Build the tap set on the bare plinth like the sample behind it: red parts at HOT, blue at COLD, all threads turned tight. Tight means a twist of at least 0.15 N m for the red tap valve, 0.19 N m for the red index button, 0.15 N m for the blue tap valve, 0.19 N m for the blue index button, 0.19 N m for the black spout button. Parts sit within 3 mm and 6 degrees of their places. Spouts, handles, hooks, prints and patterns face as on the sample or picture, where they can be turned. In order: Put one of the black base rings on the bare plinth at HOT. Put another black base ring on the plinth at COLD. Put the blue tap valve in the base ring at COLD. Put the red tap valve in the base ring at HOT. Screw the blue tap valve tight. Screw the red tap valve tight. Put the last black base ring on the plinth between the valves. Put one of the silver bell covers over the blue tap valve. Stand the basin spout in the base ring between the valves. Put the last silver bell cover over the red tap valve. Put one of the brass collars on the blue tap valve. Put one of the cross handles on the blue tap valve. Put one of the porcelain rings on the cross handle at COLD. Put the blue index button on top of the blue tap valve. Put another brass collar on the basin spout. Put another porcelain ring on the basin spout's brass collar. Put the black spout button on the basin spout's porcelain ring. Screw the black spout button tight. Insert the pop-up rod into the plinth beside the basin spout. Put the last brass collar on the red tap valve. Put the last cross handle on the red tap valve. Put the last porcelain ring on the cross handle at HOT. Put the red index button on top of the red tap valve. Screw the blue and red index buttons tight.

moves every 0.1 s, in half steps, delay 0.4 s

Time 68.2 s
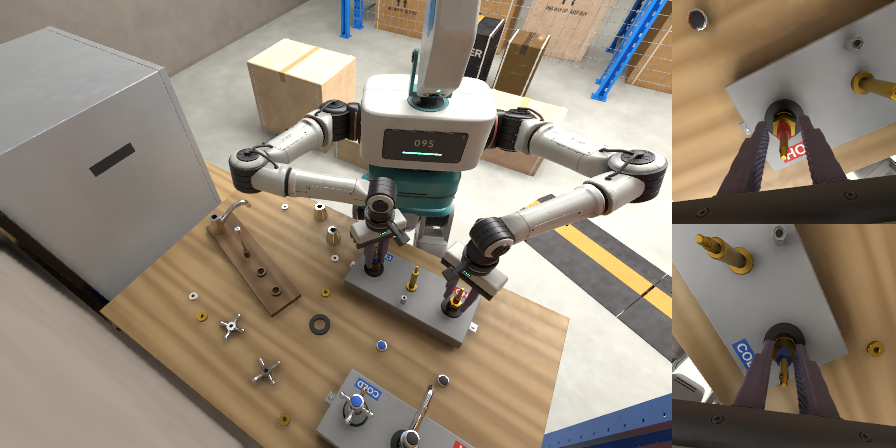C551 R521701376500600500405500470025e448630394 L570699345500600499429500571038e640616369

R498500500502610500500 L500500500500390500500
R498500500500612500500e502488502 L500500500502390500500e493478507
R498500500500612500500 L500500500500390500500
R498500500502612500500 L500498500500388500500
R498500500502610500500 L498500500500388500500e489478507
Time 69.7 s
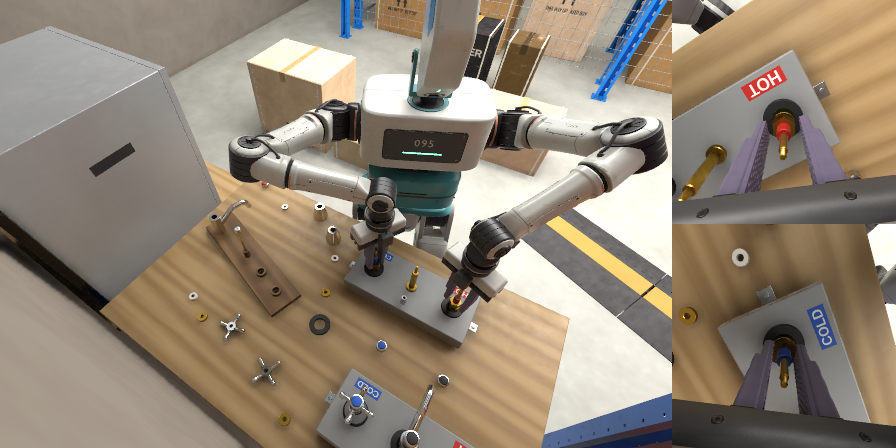C551 R521701376500600499594500534025e449622395 L570699345500600501568501426038e633602374

R500500502502610500500 L500498502500390500500e500500500
R500500502502610500500 L500500502500390500500e502504498
R500500502502600498500 L500500500500400500500
R500500502502584498513 L500502500500416500480e502504498
R502500502500552500500 L500500500500450500500
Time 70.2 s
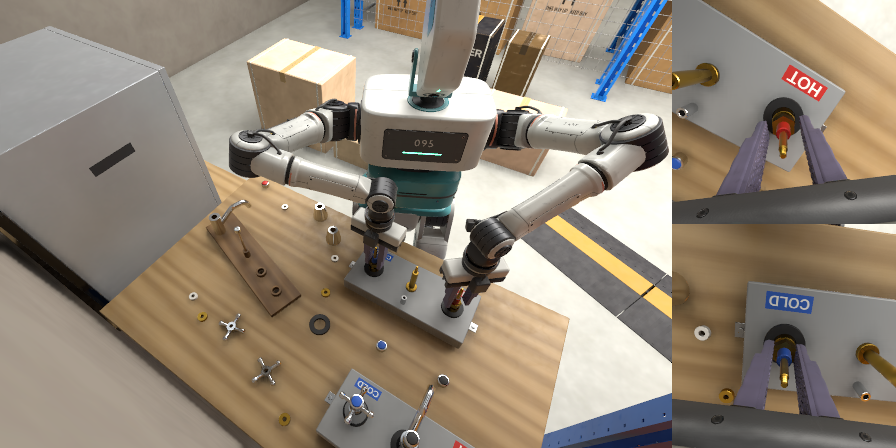C551 R521701376500600499577500436025e450618395 L570699345500600500598500521038e632601374

L500500500500482500500
R500500500 L500498500500496500500
R498500500502500498500
R500500500
R500500498500500500500
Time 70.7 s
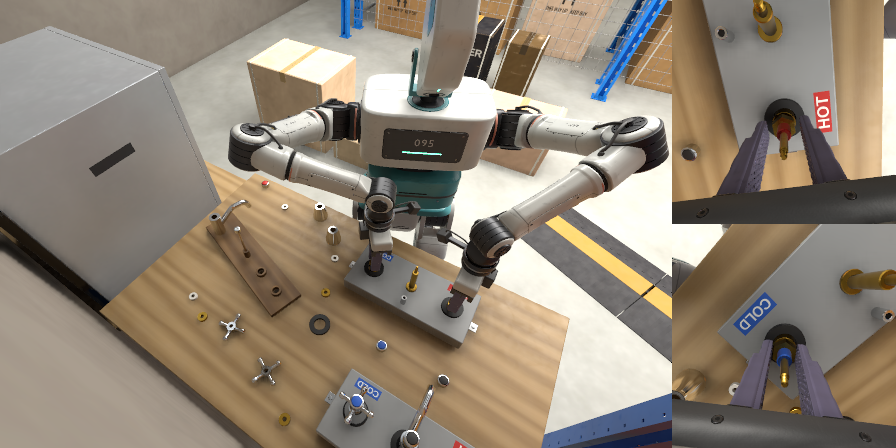C551 R521701376499600499505499400038e452615395 L570699345500600500551500586035e633601374

L500500500500500500490
R500500500
hold
hold
R500500500500464500500 L500500500500532500500
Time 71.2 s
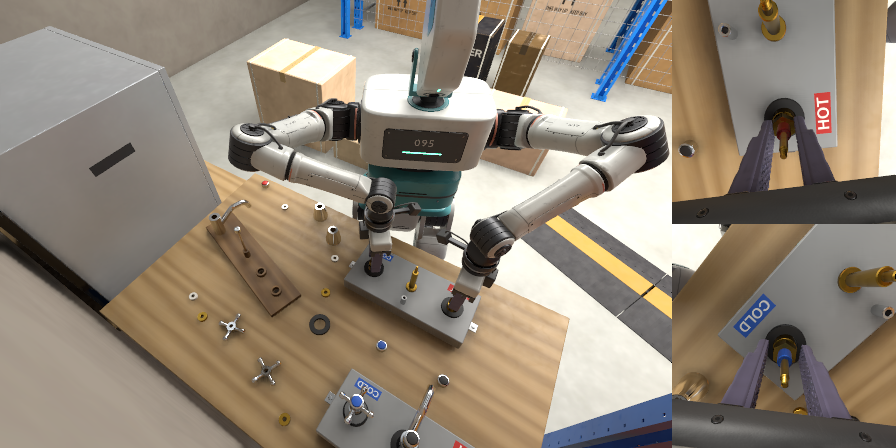C551 R521701376500600500505500400038e451615396 L570699345500600500550500586025e633601374

R500500500500426500500 L500500500500566500500
R500500500500404500500 L500500500500590500500
R500500500500394500500e498510498 L500500500500604500500
R500500500500390498500 L500500500500610500500
R500500500500390498500 L500500500500610500500
R500500500498390500500 L500500500500610500500
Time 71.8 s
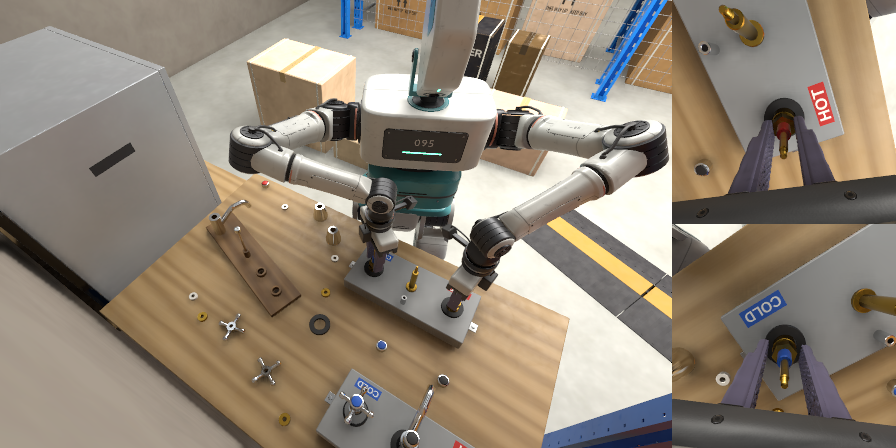C551 R521701376500600500549500413038e451617395 L570699345500600500581500558025e635604373

R500500500498390500500e500508498 L500500500500612500500
R500500500500390500500 L500500500500612500500
R500500500500388500500 L500500500500610500500e503514496
R500500500500388500500 L500500500500610500500
R500500500500390500500 L502500500500610500500
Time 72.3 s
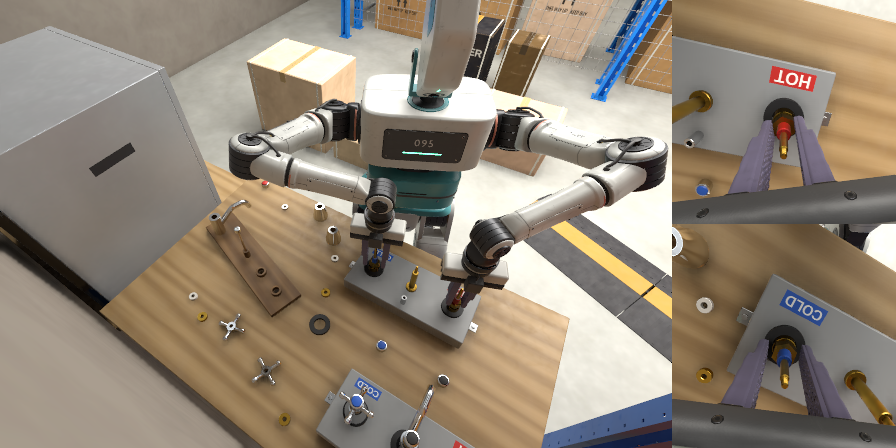C551 R521701376500600500599500487038e450620395 L570699345500600500595500469025e637610371

R500500500500390500500e494506501 L502500500500610500500
R500500500500390498500 L502500500500612500500
R500500500500390498500 L502500500500612500500e506508499
R500500500500388500500 L502500500500610500500
R500500502500388500500 L502500500500610500500
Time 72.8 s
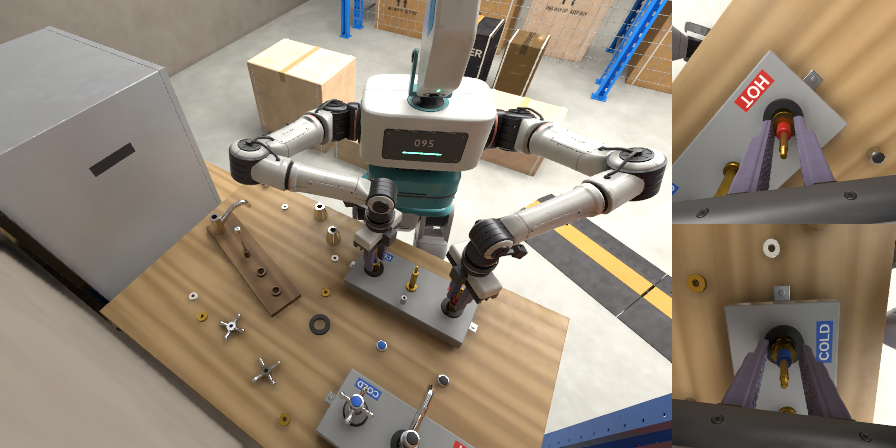C551 R521701376500600500561500579038e449624394 L570699345500600500522500402025e639615369

R502500500500390500500e500506498 L502500500500612500500
R500500500498390500500 L502500500500612500500
R500500500498390500500 L502500500500610500500
R500500500500390500500 L502500498500610500500e504508499
R500500500500388500500 L500500498500610500500
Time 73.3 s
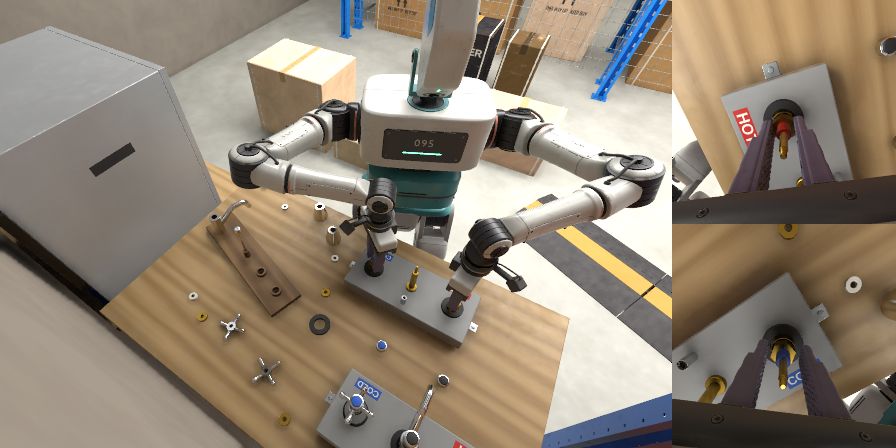C551 R521701376500600500453500588038e449627394 L570699345500600500420500441025e640620368

R500500500500388500500e498504500 L500500498500610500500
R500500500500392500500 L500500498500608500500
R500500500500400500500 L500500498500596500500
R500502500500416500480 L500500498500578500513
R500500498500450500500 L500500500500546500500
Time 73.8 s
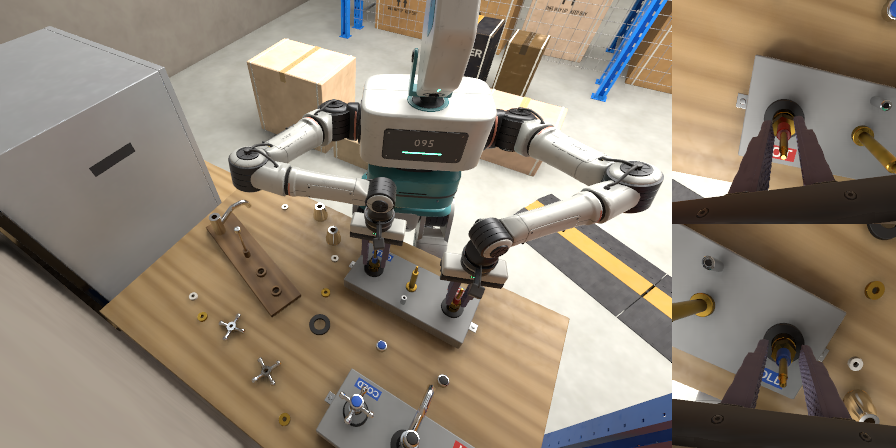C551 R521701376500600500400500504038e448629394 L570699345500600500408500539025e641623368

R500500498498482500500 L500500500500518500500
hold
R500500500500500500500
hold
hold
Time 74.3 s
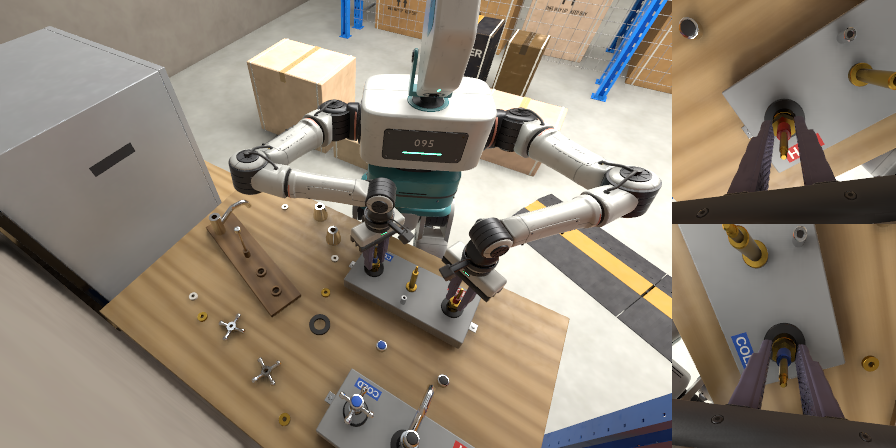C551 R521701376500600500416500446026e448631394 L570699345500600500444500583036e641625368

R500500500500500500490
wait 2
R500500500500536500500 L500500500500464500500e500490502
R500500500500574500500e504490499 L500500500500426500500
R500500500500596500500 L500500500500404500500
R500500500500604500500 L500500498500394500500
R500500500502610500500e500490502 L500500500500390500500
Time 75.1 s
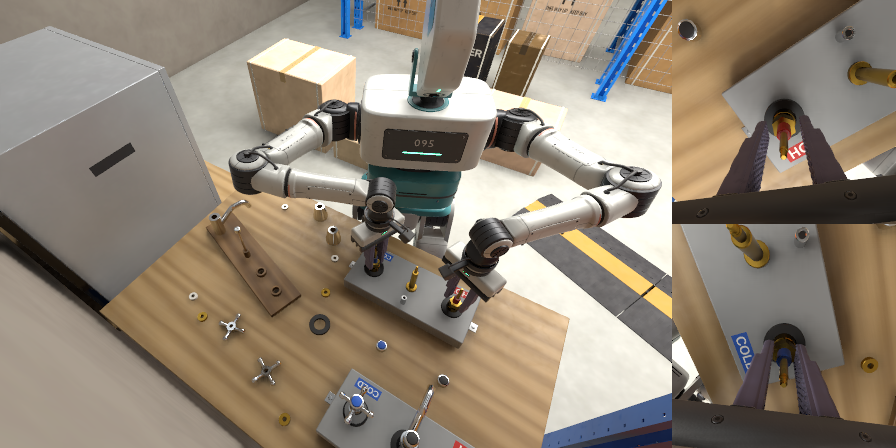C551 R521701376500600500411500455025e448630394 L570699345500600500436500577038e641625368

R500500500502612500500 L500500500500390500500e499484504
R498500500502610500500 L500500500500390500500
R498500500502610500500 L498498498500388502500
R498500500502612500500 L500500500500388502500
R498500500500612502500e502488500 L500500500500390500500e499482504
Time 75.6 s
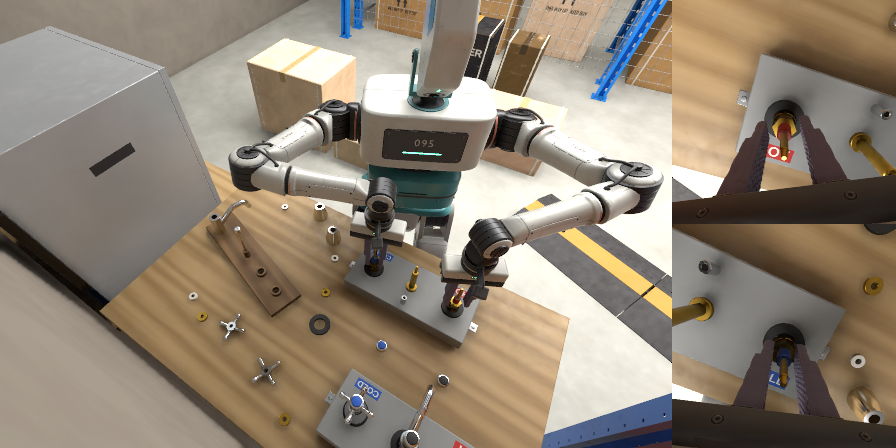C551 R521701376500600500413500549025e449628394 L570699345501600500400501491038e641622368

R498500500500610502500 L500500500500390500500
R498500500502610500500 L500500500500390500500
R498500500502612500500e502488502 L500500500500390500500
R498500502502612500500 L498500500500390500500
R498500502502610502500 L500500502500388500500
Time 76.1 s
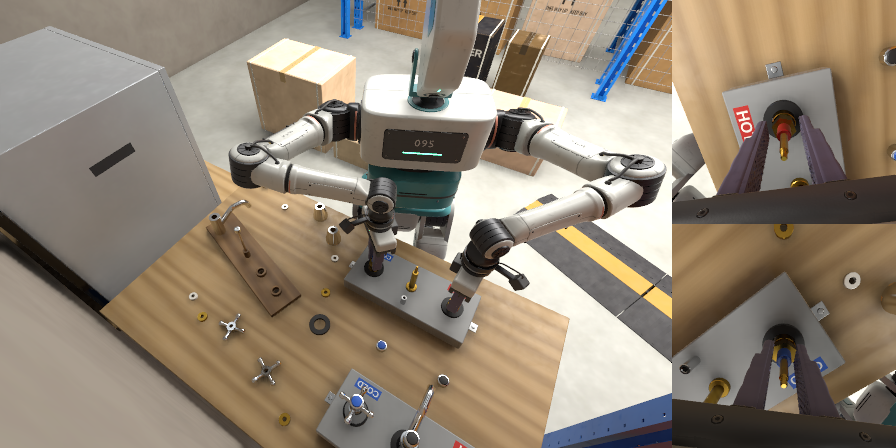C551 R521701376500600500487500599025e449626394 L570699345500600500449500414038e640619369

R498500502502610500500 L500500500500388500500e493480505
R498500502502612500500 L500500500500390500500
R498500502502612500500e506486501 L498498500500390500500
R498500502502610500500 L500500500500390500500
R500500502502610500500 L500500500500390500500e491478507
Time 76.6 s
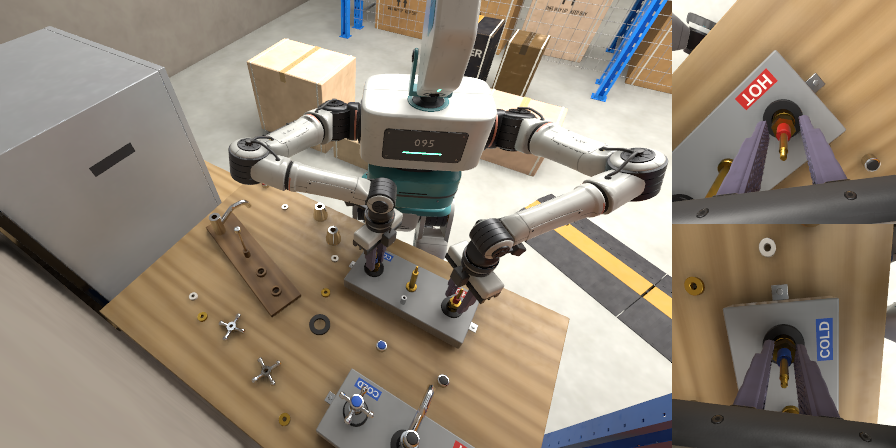C551 R521701376500600500585500553025e449623394 L570699345500600500558500418038e639614370

R500500502502612500500 L498500500500390500500
R500500502502612500500e504484501 L500498500500388500500
R500500502502610500500 L502500500500388500500
R500500502502608500500 L500500502500392500500
R500500502502600500500 L500500502500400500500
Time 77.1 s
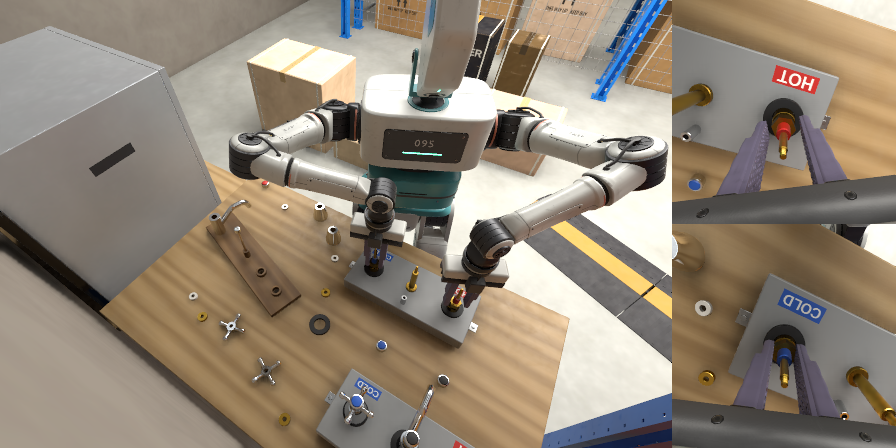C551 R521701376500600499593500462025e450620395 L570699345500600500600500497038e637610371

R500500502502584500513e502484504 L500498500500416500480
R500500502502550500500 L500500500500450500500
R500500502502518500500 L498500500500482500500
hold
R500500500500500500500
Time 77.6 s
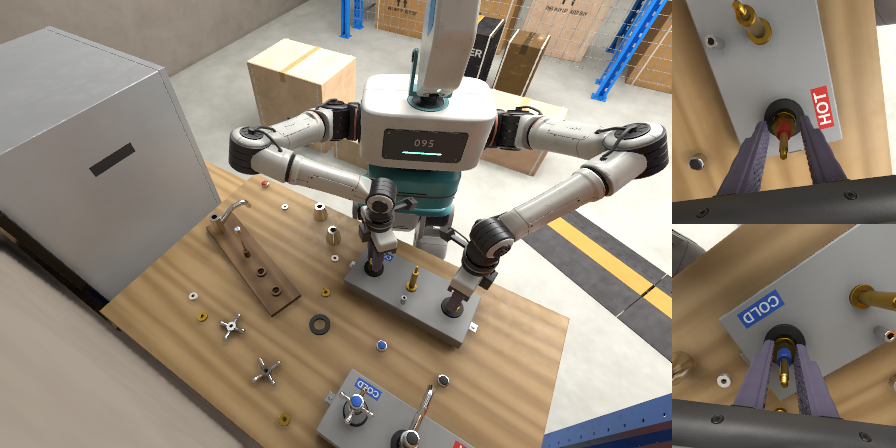C551 R521701376500600499520499402025e451617395 L570699345500600500557500582038e635604373

hold
hold
L500500500500500500490
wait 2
R500500500500464500500 L500500500500536500500e500504498
R500500500500426500500 L500500500500576500500
R500500500500406500500 L500500500500596500500
R500500498500396498500 L500500500500606500500
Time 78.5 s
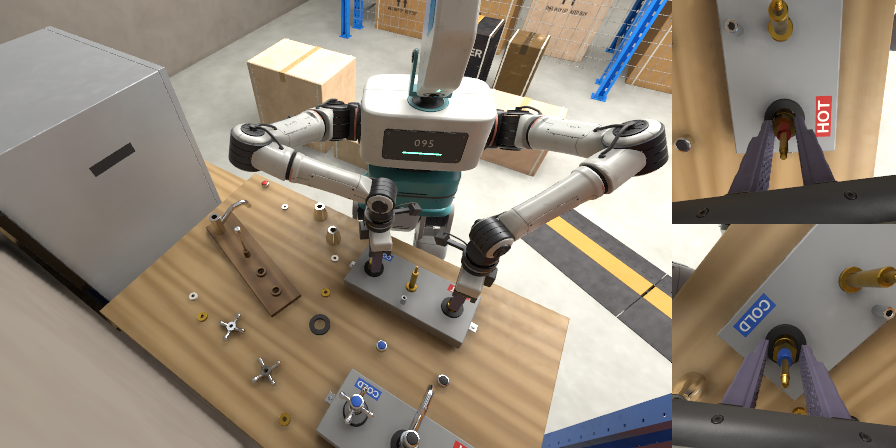C551 R521701376500600500505500400038e451615396 L570699345500600500544500590025e634603373

R500500500500390498500 L500500500500610500500
R500500500498388500500e498510498 L500500500500610500500e507518493
R500500500498388500500 L500500500500610500500
R500500500500390500500 L500500500500610500500
R500500500500390500500 L500500500500612500500
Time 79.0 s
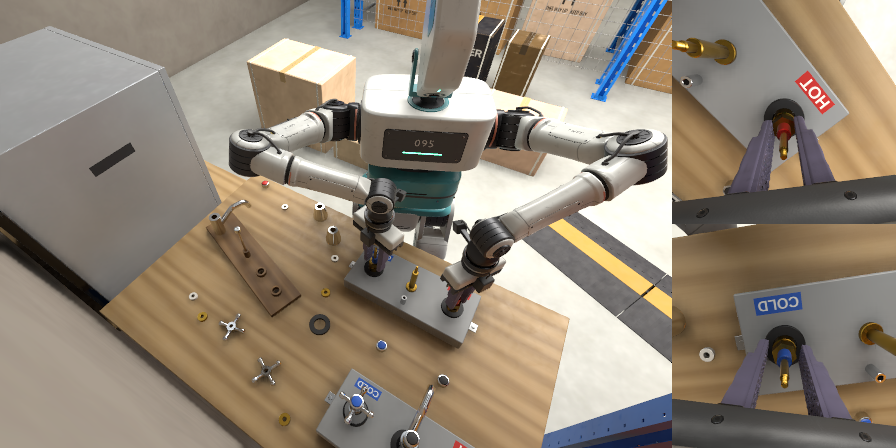C551 R521701376501600500573500431038e450619395 L570699345500600500594500533025e636607372

R500500500500390500500e500508498 L500500500500612500500
R500500500500390500500 L500500500500610500500
R500500500500388500500 L500500500500610500500e504512498
R500502500500388500500 L500500500500612500500
R500500500500390498500e498508500 L500500500500612500500
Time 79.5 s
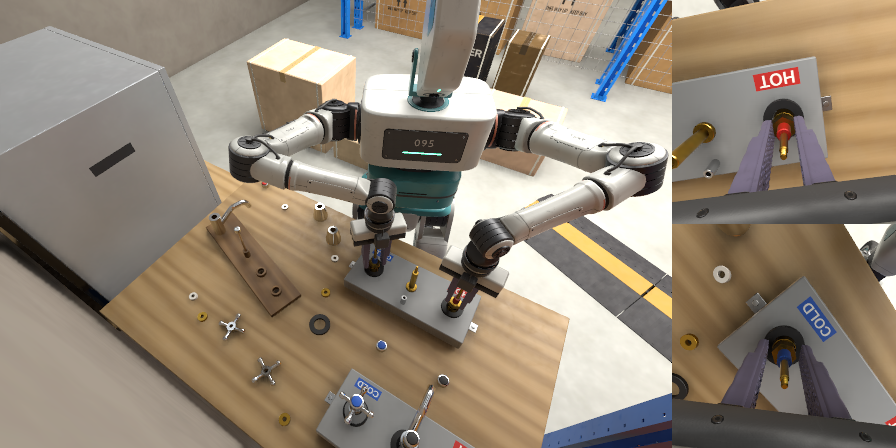C551 R521701376500600500592500538038e449623394 L570699345500600500569500428025e639614370

R500500500500390498500 L500500500500610500500
R500500500500390500500 L500500500500610500500
R500500500500390500500 L500500500500610500500e504512498
R500500500498388500500 L500500500500610500500
R498500500498388500500e498506500 L500500500500612500500
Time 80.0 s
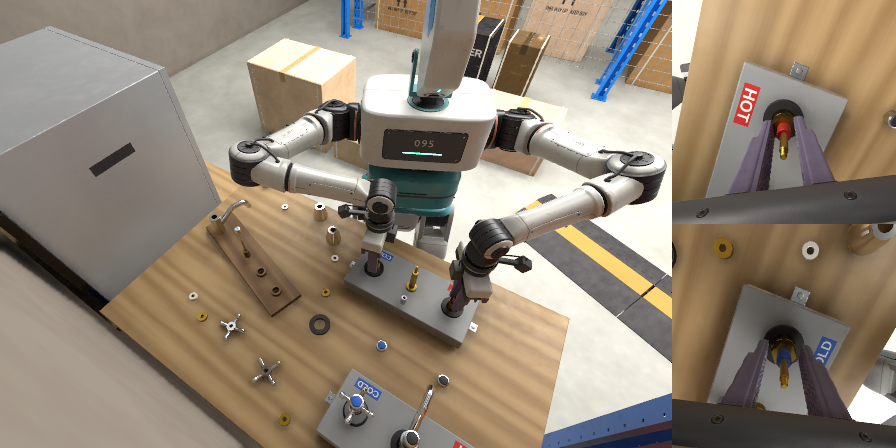C551 R521701376500600500514500599038e449625394 L570699345500600500473500404025e640618369

R500500502500390500500 L500500500500612502500
R500500500500390500500 L500500500500610500500e504508499
R500500500500390500500 L500500500500610500500
R500500500500390500500e498502500 L500500500500612500500
R500500500500390500500 L500500500500610500500
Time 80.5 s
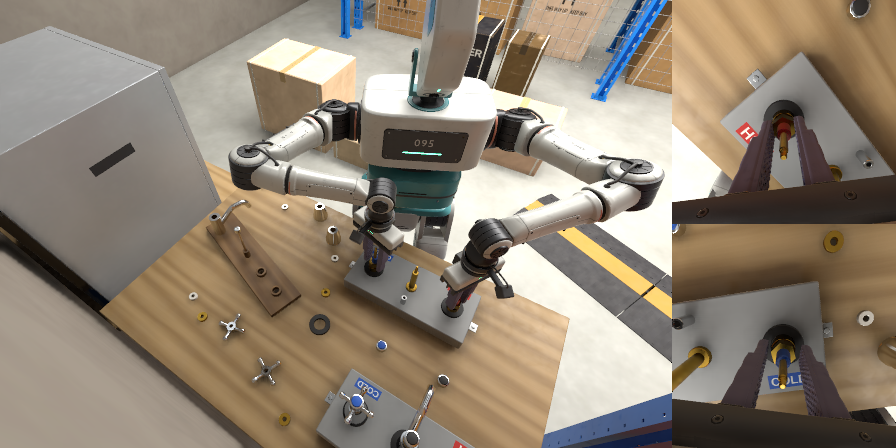C551 R521701376500600500428500569038e449628394 L570699345500600500406500465025e640621368

R500500500500400500500 L500500500500600500500
R500500500500416500480 L500500500500586500513e502504500
R500500500500450500500 L500500500500552500500
R500500500500482500500 L500500500500520500500
hold
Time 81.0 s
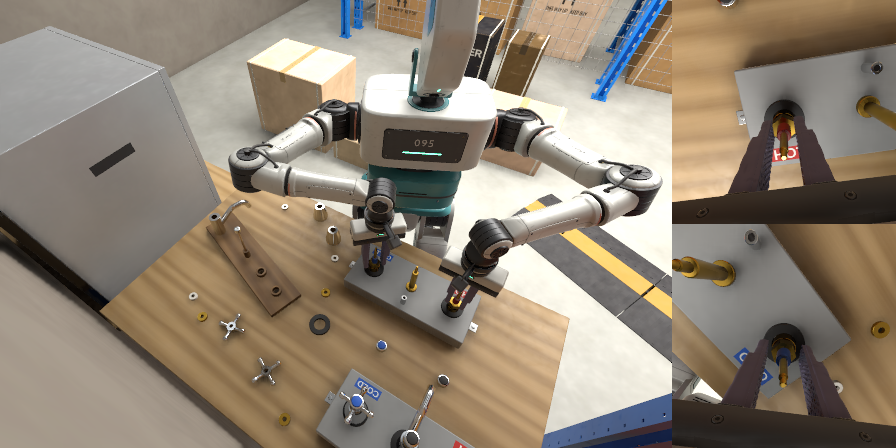C551 R521702376500600500406500466038e448630394 L570700345500600500427500569025e641625368

hold
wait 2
R500500500500526500490 L500500500500464500500
R500500500500556500500 L500500500500426500500
R500500500500582500500e500490502 L500500500500404500500
R500500500500600502500 L500500500500394500500e498486502
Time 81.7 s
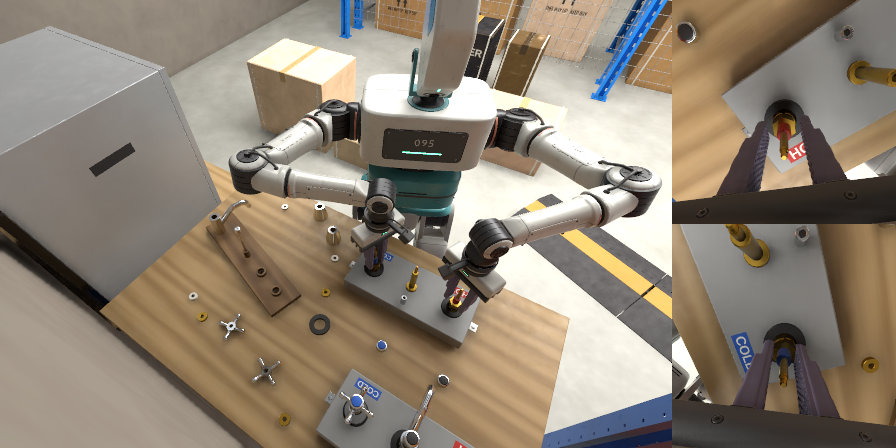C551 R521701376500600500416500446025e448631394 L570699345500600500446500584038e641625368

R500500498500610502500 L500500500500390500500
R500500498500612500500 L500500500500390500500
R500500498500610500500 L500502500500390500500e498490502
R498500500500610500500 L500500500500388500500
R498500500500612500500e502488502 L500498500500388500500e499484504
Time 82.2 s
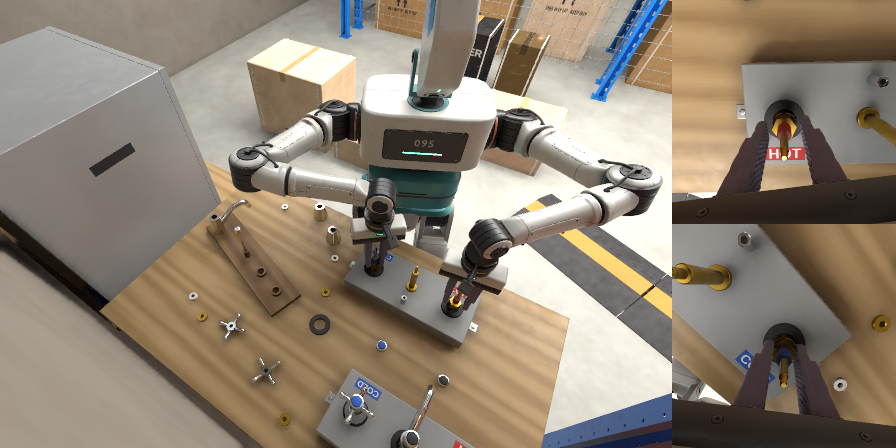C551 R521702376500600500401500510025e448628394 L570699345500600500403500523038e641623368

R498500500502612500500 L500500500500390500500
R498500500502610500500 L500500500500390500500
R498500500502610500500 L500500500500390500500e499484504
R498500500502612502500 L500500500500388500500
R498500502502612502500e504486499 L498500500500388500500
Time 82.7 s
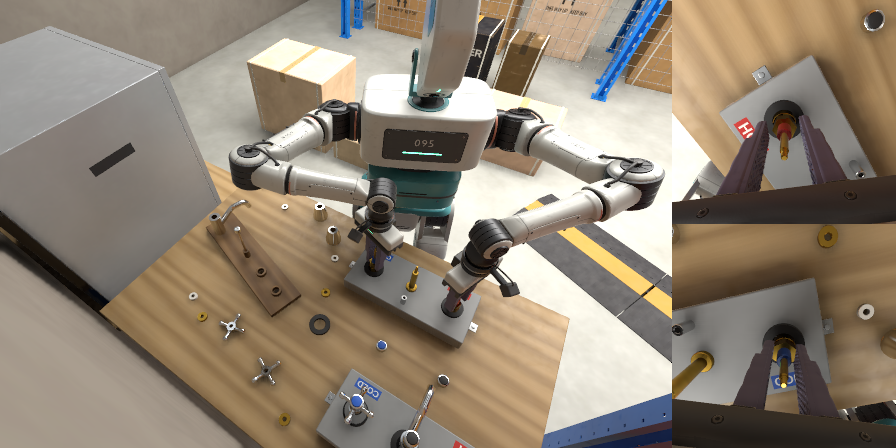C551 R522702376500600500459500591025e449626394 L570700345500600500431500427038e640619368

R498500502502612500500 L500500500500390500500
R498500502502610500500 L500498500498390500500
R498500502502610500500e502488502 L500500500498390500500e495480507
R498500502502610500500 L500500500500390500500
R498500502502612500500 L498500500500390500500
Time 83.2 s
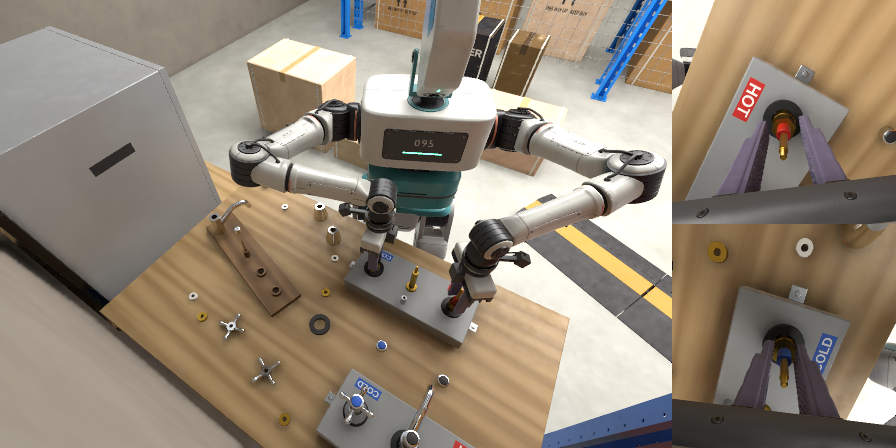C551 R522702376500600500558500581025e449624394 L570700345500600501528500404038e639615369

R499500504502612500500 L500500500500388500500
R501500504502610500500e502484502 L500498500500388500500e491476507
R501500504502606500500 L500500502500390500500
R501500504502592500500 L498500500500390500500
R500500502502570500500 L500500500500392500500
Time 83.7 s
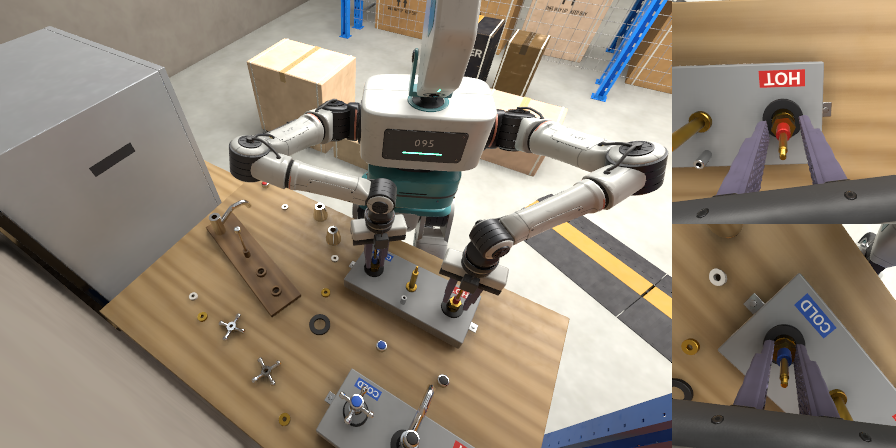C551 R521702376500600499600500490025e450621395 L570700345500600500597500476038e638611371

R500500502502540500500 L500498500500400500500e487476510
L500500502500416500480
L500500500500450500500
L500500500500482500500
hold
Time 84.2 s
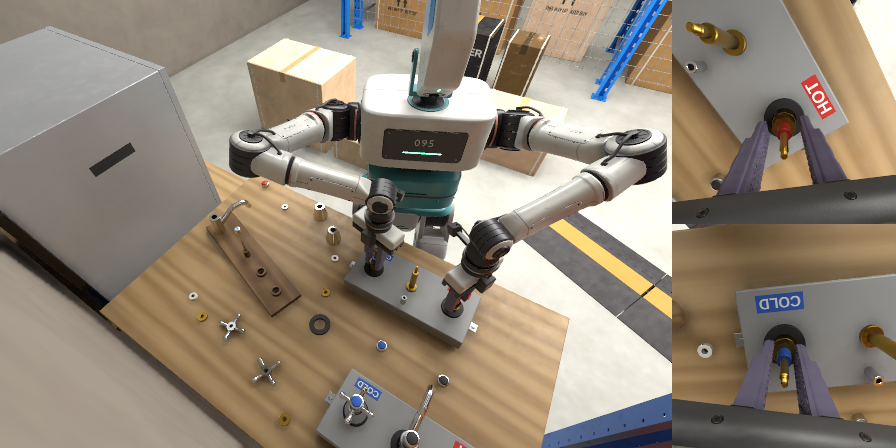C551 R521702376500600500565500424025e450619395 L570700345500600500577500563038e635606372

hold
L500500500500500500500
hold
hold
L500500500500500500490
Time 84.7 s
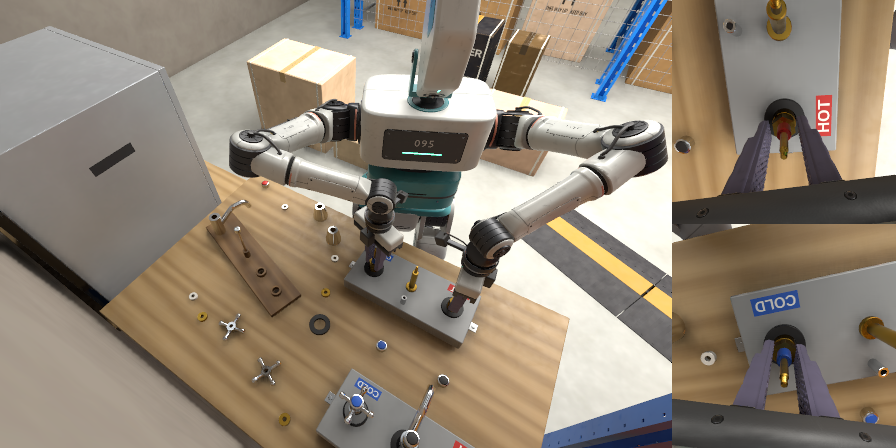C551 R521702376500600500560500420025e450619395 L570700345500600500546500589025e634603373

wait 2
R500500502500504500521 L500500500500536500500
L500500500500574500500
L500500500500596500500
L500500500500604500500
L500500500500608500500e509518493
L500500500500610500500
L500500500500612500500
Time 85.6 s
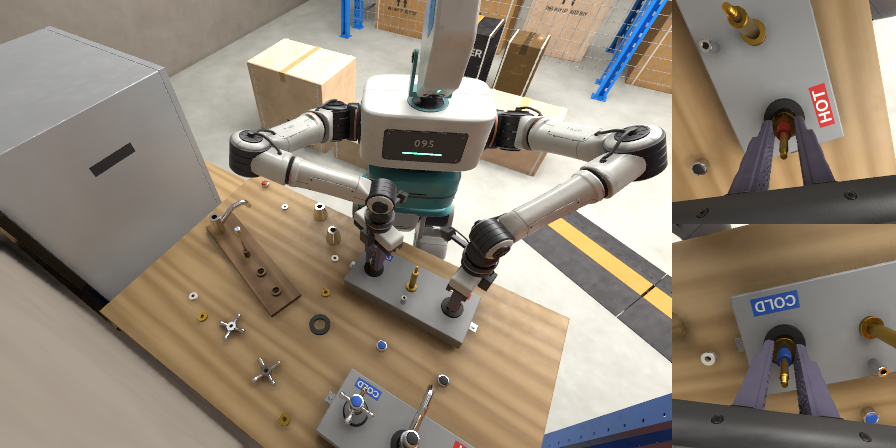C551 R521702376500600500560500420025e450619395 L570700345500600500580500560025e635606372

R500498500 L500500500500612500500
R500486500 L500500500500610500500
R500468500 L500500500500610500500e506512497
R500440498 L500500500500612500500
R500416500 L500500500500612500500
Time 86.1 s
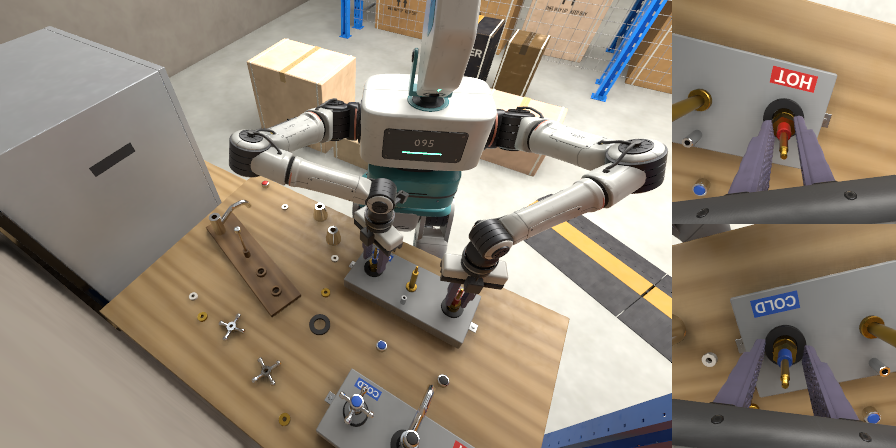C551 R521702376500600500559500419046e450619395 L570700345500600500596500471025e637611370

R500406502 L502500500500610500500
R501410504e501458522 L502500500500610500500e506512497
R499434508e500466518 L502500500500610500500
R500460514 L502500500500610500500
R499484510 L502500500500612500500
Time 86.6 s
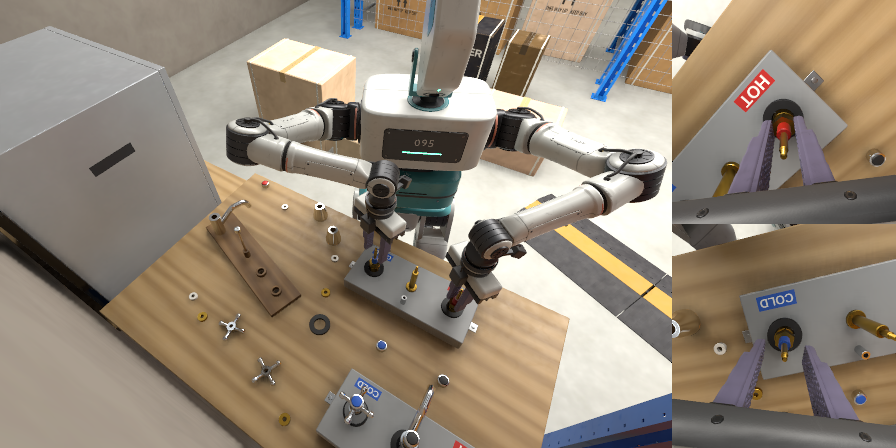C551 R521684376500600500559500419046e450611399 L570700345500600500513500401025e639617369

L502500500500612500500
L502500500500610500500e500510498
L502500500500610500500
L500500500500612500500
L500500500500612500500
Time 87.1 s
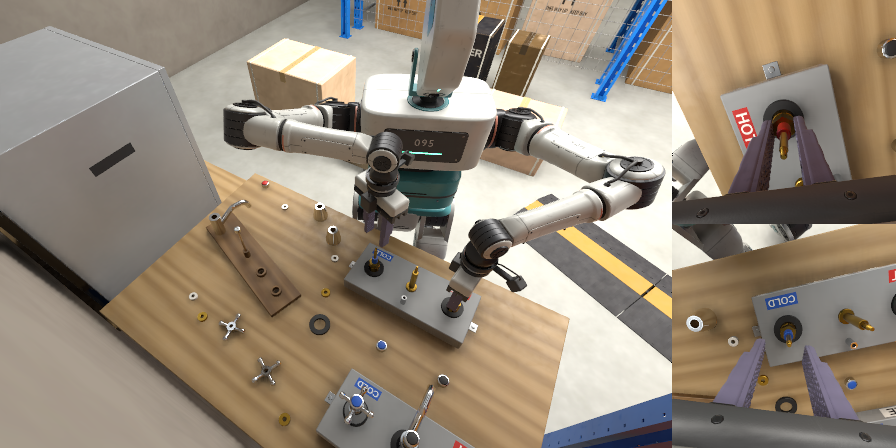C551 R521674378500600500559500419046e449606402 L570700345500600500421500439025e641621368

L500500498500610500500e502504500
L500500498500608500500
L500500498500600500500
L500500500500584500513
L500500500500550500500
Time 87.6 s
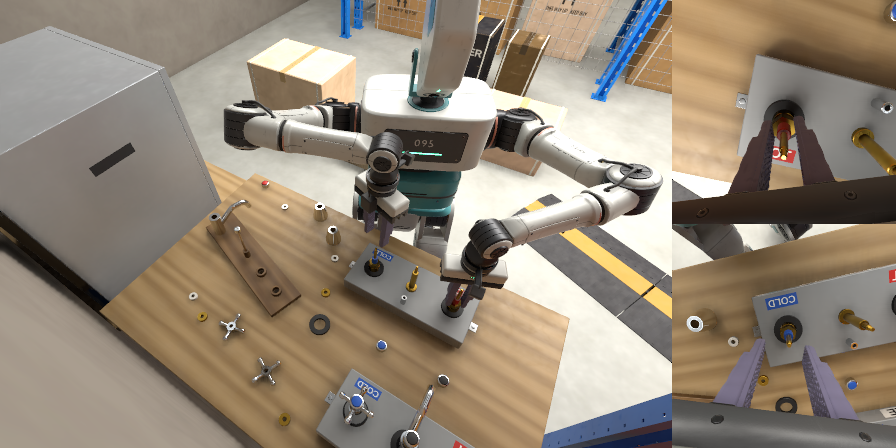C551 R521674378500600500559500419046e450606402 L570700345500600500407500537025e641624368

L500500500500520500500
hold
L500500500
hold
hold
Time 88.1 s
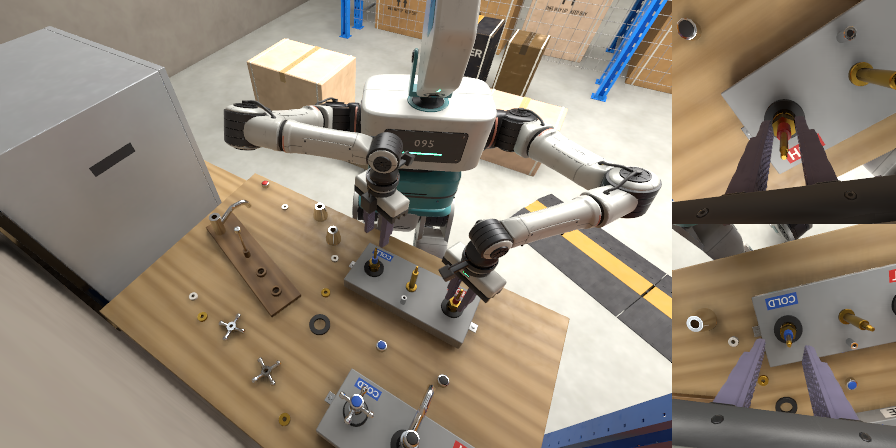C551 R521674378500600500559500419046e450606402 L570700345500600500445500584037e642626368

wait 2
L500500500500476500500
L500500500500448500500
L500500500500420500500e498486502
L500500500500400500500
L498500500500392500500
L500500500500390500500
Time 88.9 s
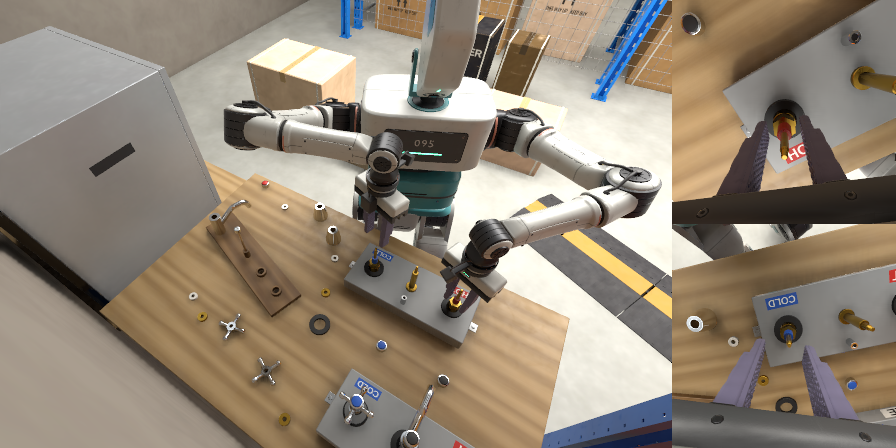C551 R521674378500600500559500419046e450606402 L570700345500600500436500576038e642626368

L500500500500388500500
L500500500500388500500e496484502
L500500500500390500500
L500500500500390500500
L500500500500390502500
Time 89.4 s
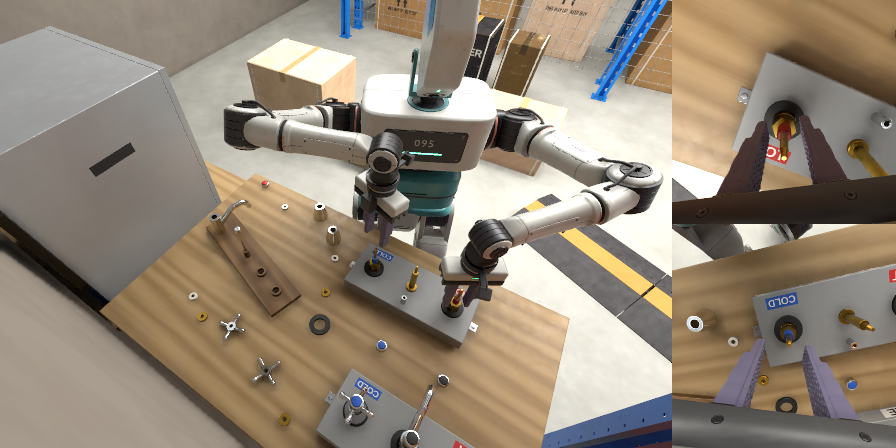C551 R521674378500600500559500419046e450606402 L570700345500600500400500492038e641623368

L500500500500388500500e499484504
L500500500500388500500
L500500500500390500500
L500500500500390500500e497482504
L500500500500390500500
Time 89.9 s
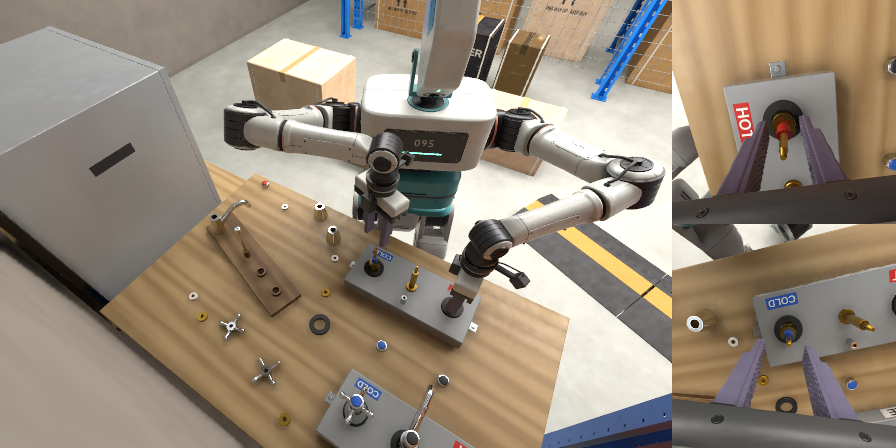C551 R521674378500600500559500419046e450606402 L570700345500600500467500406038e640619369

L498498500500390500500
L500500500500390500500
L502500500500388500500e493480505
L500500500500392500500
L500500500500412500500
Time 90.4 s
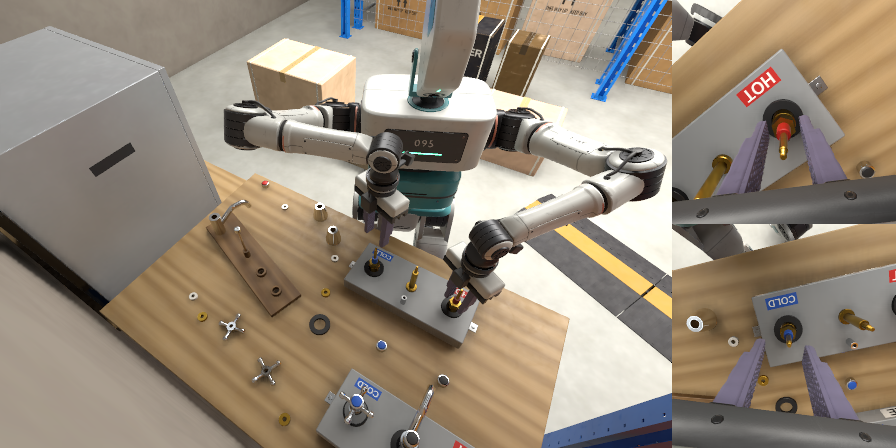C551 R521674378500600500559500419046e450606402 L570700345500600500564500423038e639615370

L500500500500436500480
L500500500500466498500
L500500500500488500500
L500500500500498500500
hold
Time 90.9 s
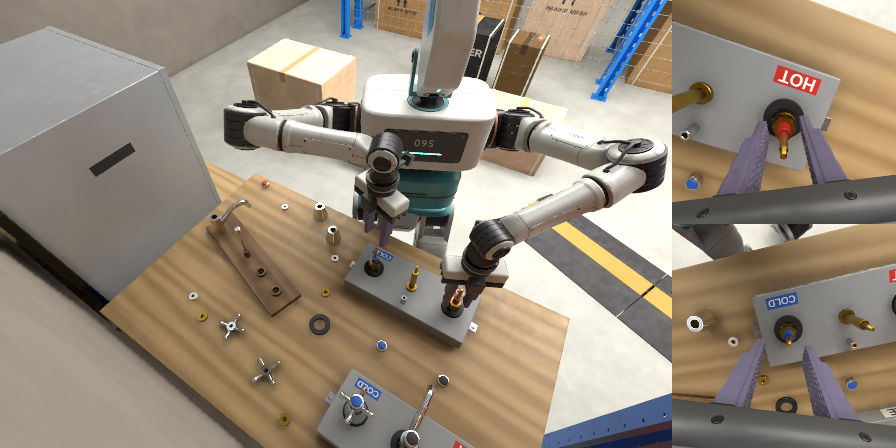C551 R521674378500600500559500419046e450606402 L570700345500600500600500500038e637611371

hold
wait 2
L500500500500530500490
L500500500500562500500
L500500500500588500500e504510498
L500500500500602500500
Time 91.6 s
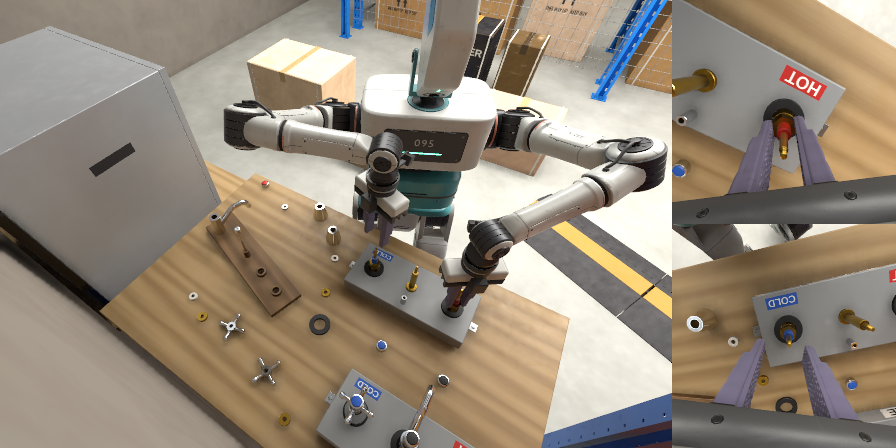C551 R521674378500600500559500419046e450606402 L570700345500600500600500505025e637610371

L500500500500610500500
L500500500500610500500
L500500500500610500500
L502500500500612500500e506512497
L502500500500612500500
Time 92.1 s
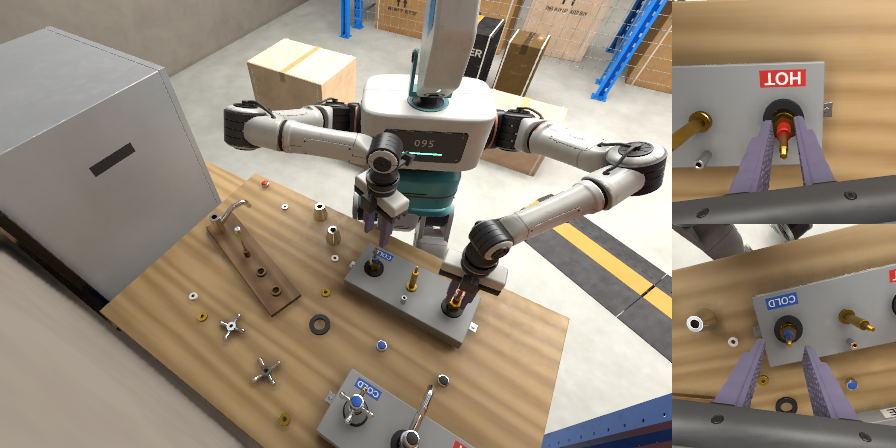C551 R521674378500600500559500419046e450606402 L570700345500600500579500439025e638614370

L502500500500610500500
L502500500500610500500
L502500500500610500500e506510499
L502500500500612500500
L502500500500612500500
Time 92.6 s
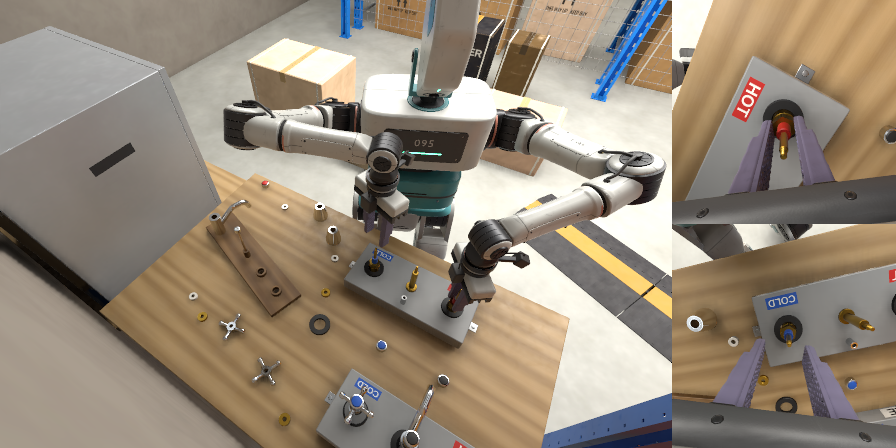C551 R521674378500600500559500419046e450606402 L570700345500600500487500401025e640619369

L500500500500610500500e504508499
L500500500500608500500
L500500500500594500500
L500500500500576500500
L500500500500544500500
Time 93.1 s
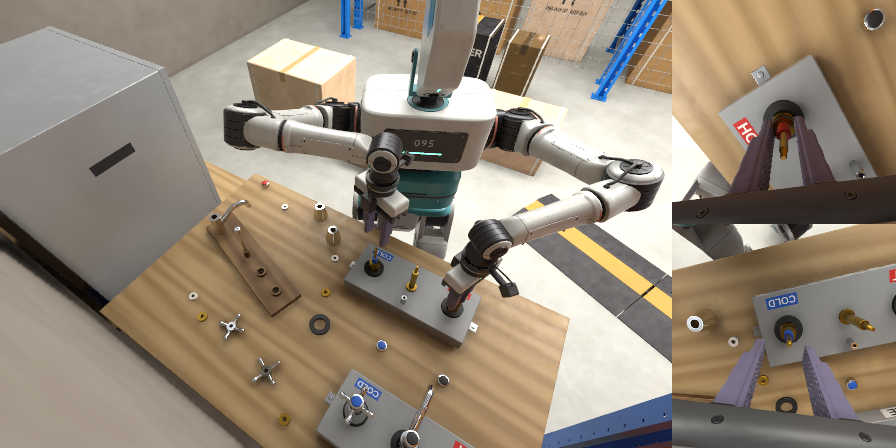C551 R521674378500600500559500419046e450606402 L570700345500600500408500461025e641622368

L500500500500516500500
hold
hold
L500500500500504500521
hold
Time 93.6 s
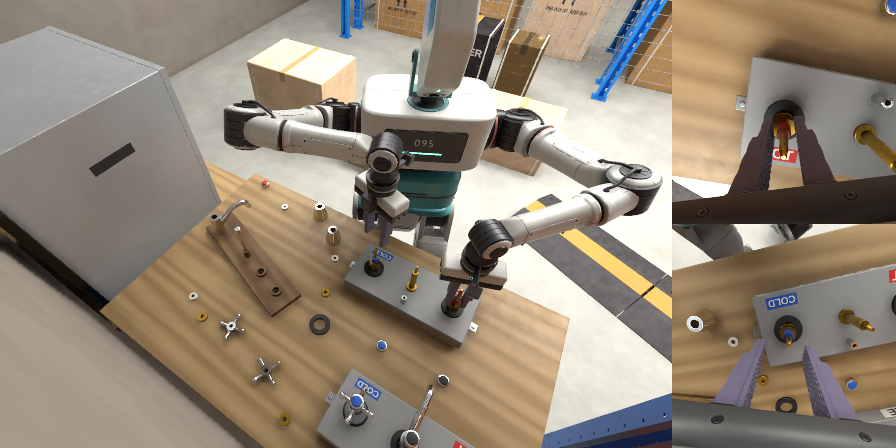C551 R521674378500600500559500419046e450606402 L570700345500600500403500524025e641624368

hold
hold
hold
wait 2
L500498500
L500486500
